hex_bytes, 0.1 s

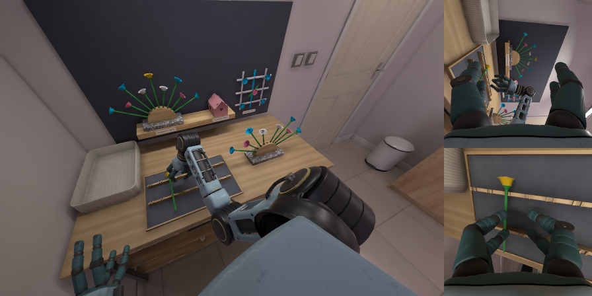R -198 564 412, -34 94 -1, 83 31 47, 30, tips 18 -23 131, 19 23 131, -19 24 131, -19 -23 131. L -301 455 100, -34 -6 94, -4 -100 -8, 112, tips 19 66 131, 19 -66 131, -19 -66 131, -19 66 131. Base. Head -47 43. Camera 652, 0 69 73, 100 0 0

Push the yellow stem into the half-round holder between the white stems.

8197A98507C57C3853BA4800800800800800800800800800800800800800800800800800800000800800800800800800800800800800800800800800800800800
